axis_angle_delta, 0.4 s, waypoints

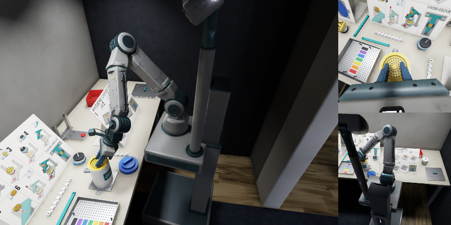R 330 361 154, 46 30 -83, 55 -84 0, 30. Base. Camera -132 837 879, 21 -77 -61, -96 -28 1

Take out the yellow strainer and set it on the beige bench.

position: 0.0 0.0 0.4; gripper: 0.0
base: 0.0 0.0 0.0
